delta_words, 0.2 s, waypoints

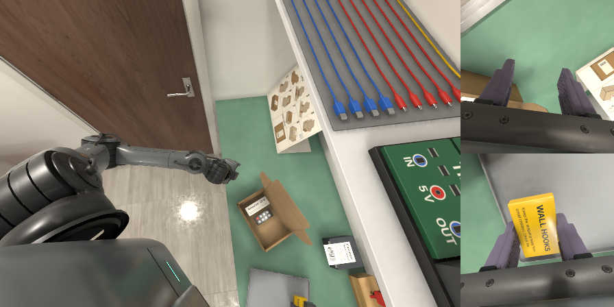R 273 912 -275, 0 100 0, -99 0 17, 49. L 15 810 257, 30 90 31, 48 -42 77, 59. Base. Camera 970, 0 92 39, 100 0 0

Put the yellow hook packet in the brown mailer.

R left 7 up 10 away 24 cw 4 close 6 B500500500
